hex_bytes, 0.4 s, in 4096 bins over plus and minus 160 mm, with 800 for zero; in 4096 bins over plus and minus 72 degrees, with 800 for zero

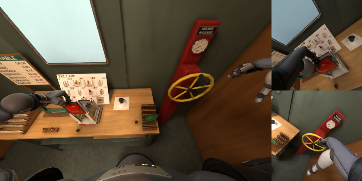R 387 237 221, 0 100 0, -5 0 100, 96, tips 15 -12 123, 21 106 124, 4 106 125, -13 107 122, -28 104 102. L -402 458 289, -1 100 7, 6 7 -100, 0, tips 15 -40 124, 24 -53 126, 6 -54 125, -10 -43 56, -22 -41 51. Base. Camera 769, 0 76 65, 100 0 0

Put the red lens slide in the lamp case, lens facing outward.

800800800800800800000800800800800800800800800800800800800800800800808800855800800800FFF800800800800800800800800800800800800800800800800800800
